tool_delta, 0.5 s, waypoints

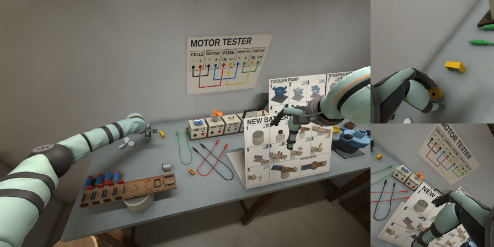R 286 281 289, 0 100 0, 7 0 100, 81, tips 13 -10 103, 18 89 104, 3 90 105. L -215 545 546, 0 100 -1, 9 -1 -100, 26, tips 13 -20 104, 18 -58 105, 3 -58 105. Base. Camera 1397, -1 64 77, 100 1 0

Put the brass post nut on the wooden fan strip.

R500500500t500500500i500500500m500500500 L500501422500500500485t501489497i500508498m500504499 B500500500
